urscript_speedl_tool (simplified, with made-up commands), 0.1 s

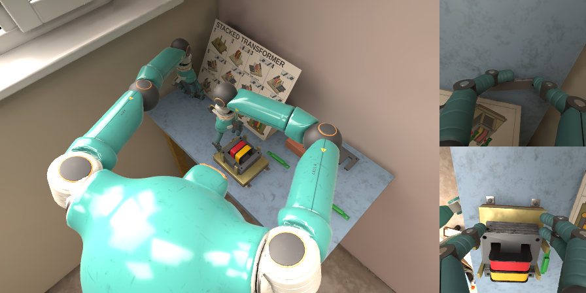R -18 834 563, 0 100 0, 66 0 75, 78, tips 0 -48 145, 12 47 147, -12 47 147. L -182 893 855, 0 100 -1, -81 0 58, 53, tips 0 38 145, 12 -6 140, -12 -57 146. Base. Camera 916, -5 84 54, 100 6 0

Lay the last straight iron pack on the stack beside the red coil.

right: speedl(in_tool([-0.052, 0.028, -0.092, -0.07, -0.06, 0.27]), a=5)
right: rq_move(98)
right: set_thumb([0.000, 0.000, 0.000])
right: set_index([0.000, 0.000, 0.000])
right: set_middle([0.000, 0.000, 0.000])
left: speedl(in_tool([-0.013, -0.003, -0.060, 0.00, 0.00, 0.00]), a=5)
left: rq_move(179)
left: set_thumb([0.000, 0.000, 0.000])
left: set_index([0.000, 0.000, 0.000])
left: set_middle([0.000, 0.000, 0.000])
set_base([0.000, 0.000, 0.00])
